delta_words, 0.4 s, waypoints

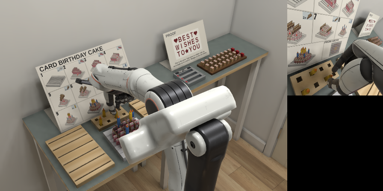R -119 899 1042, -1 100 0, 32 1 95, 8, tips 21 45 176, 22 88 179, 9 62 106, -14 57 94, -30 56 85. Base. Camera 973, 0 62 78, 100 0 0

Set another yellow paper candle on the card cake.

R down 20 tipaway 0 close 1t500500500i500499500m500500500r500500500l500500500 B500500500
